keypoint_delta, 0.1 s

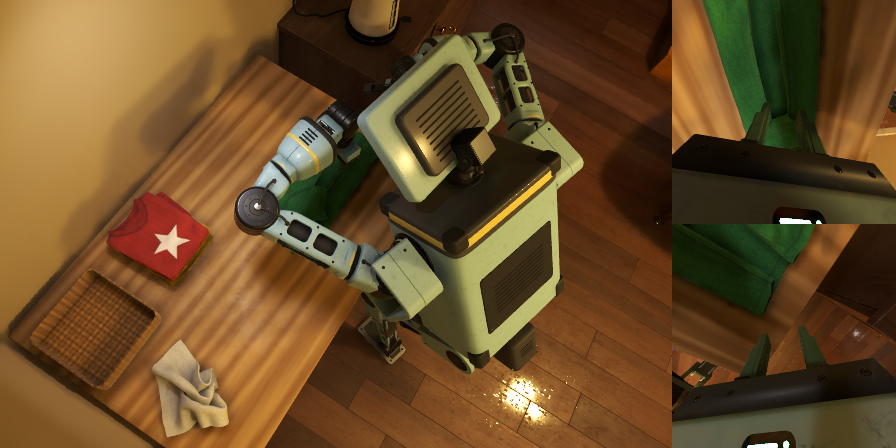R 289 1324 864, -1 100 -1, -20 1 98, 40. L 130 1302 706, 2 100 -2, 64 -3 -77, 35. Base. Camera 1412, 9 92 37, 100 -10 0

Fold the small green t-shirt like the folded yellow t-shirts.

R496508487488500501503500494 L486503520496499495509499504 B500500500
